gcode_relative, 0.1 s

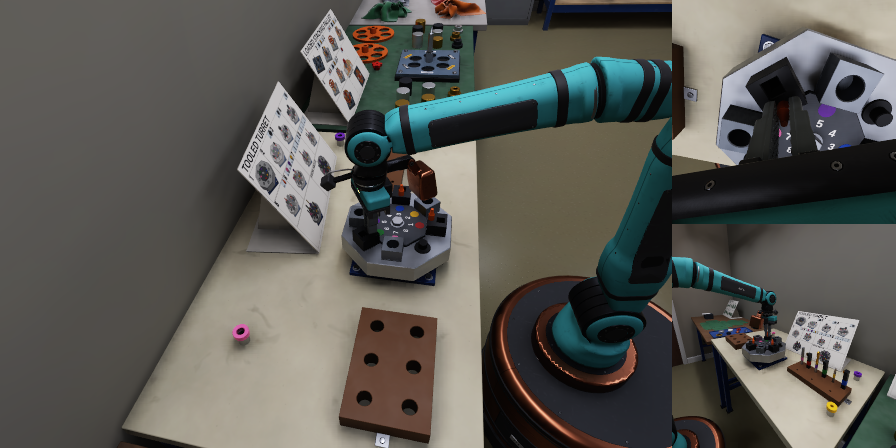R 652 57 932, 0 0 -100, 47 -88 0, 12. Camera 557 710 1573, 19 -70 -69, -98 -19 -7

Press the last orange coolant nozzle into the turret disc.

G91 G1 X-0.1 Y0.1 Z0.0 A0.0 B0.0 C0.0 S0.0
